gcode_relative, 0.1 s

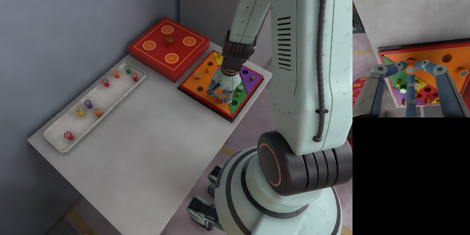R 230 -228 840, 0 0 -100, 81 -59 0, 19, tips 0 -18 146, 14 8 146, -16 9 146. Base. Camera 84 231 1514, 30 -37 -88, -79 -61 -1

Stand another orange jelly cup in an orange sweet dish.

G91 G1 X0.1 Y0.4 Z-1.5 A0.0 B0.0 C0.0 S4.1
